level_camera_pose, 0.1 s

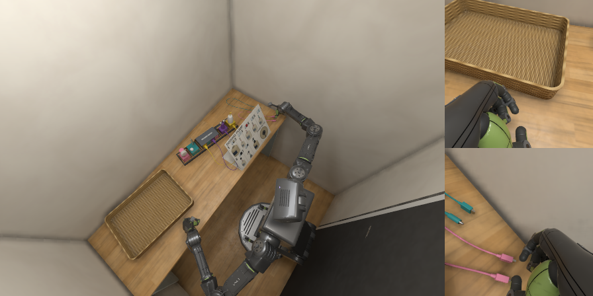R 348 1375 984, -17 98 -11, 30 16 94, 13, tips 17 27 107, 17 67 108, 7 43 75, -10 40 66, -21 39 59. L -274 1346 173, 31 81 51, 95 -26 -17, 11, tips 17 -29 106, 17 -66 108, 6 -44 74, -10 -40 66, -21 -39 60. Base. Camera 1449, -6 89 45, 100 7 0
R587844496483598489530516594013t500500500i500500500m500500500r500500500l500500500 L431836293531581551595474483011t500500500i500500500m500500500r500500500l500500500 B500500500

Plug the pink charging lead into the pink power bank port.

R588847497482598490532515593013i499500500 L430837290525583549596484478011i500501500
